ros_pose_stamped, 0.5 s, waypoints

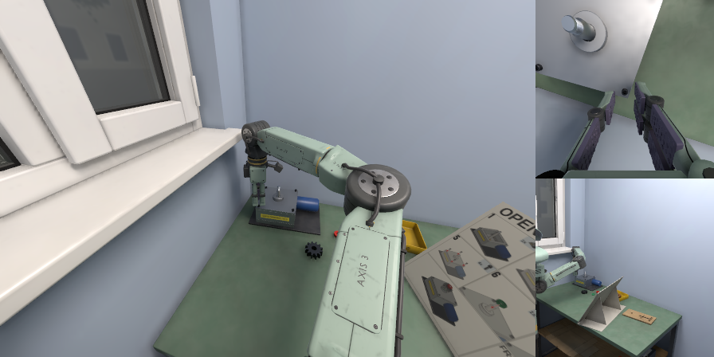R 756 224 122, 0 0 -100, -93 -37 0, 26. Base. Camera 242 27 536, 82 26 -51, 30 -95 0
pose: {position: {x: 0.7561, y: 0.2242, z: 0.1216}, orientation: {x: 0.829, y: -0.559, z: 0.000, w: 0.000}}
gripper: {position: 0.0263}
base: {forward: 0.0000, left: 0.0000, turn_left: 0.000}

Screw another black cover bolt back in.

pose: {position: {x: 0.7598, y: 0.1986, z: 0.1317}, orientation: {x: 0.997, y: -0.079, z: 0.000, w: -0.001}}
base: {forward: -0.0001, left: 0.0000, turn_left: 0.000}
